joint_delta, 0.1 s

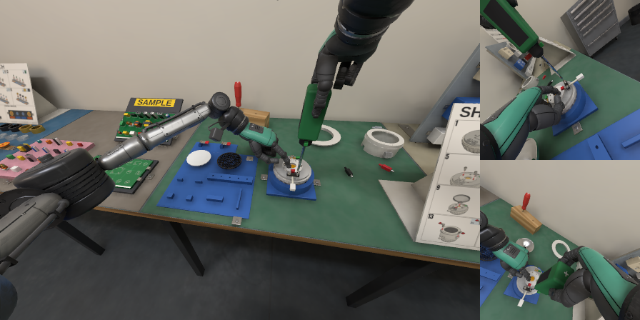R joints 131 36 -90 104 79 -89 75, 549 -69 1050, 1 4 -100, 99 -13 1, 36, tips 16 19 125, 24 70 125, 6 70 126, -10 43 56, -22 42 51. L joints 87 30 -70 73 112 -67 -58, 592 19 840, -1 -20 -98, 1 98 -20, 0, tips 33 -78 95, 29 -110 121, 5 -40 64, -10 -38 59, -22 -37 55. Torso joints 152. Base. Head 11 27. Camera 198 17 1198, 74 16 -66, 18 -98 -5

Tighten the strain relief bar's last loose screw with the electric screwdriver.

R499498498501497498500485t502531491i499485496m500485495r500500500l500500501 L502498493499492499503500t500500500i499508503m500500500r500501500l501500500 B500500500 E500500
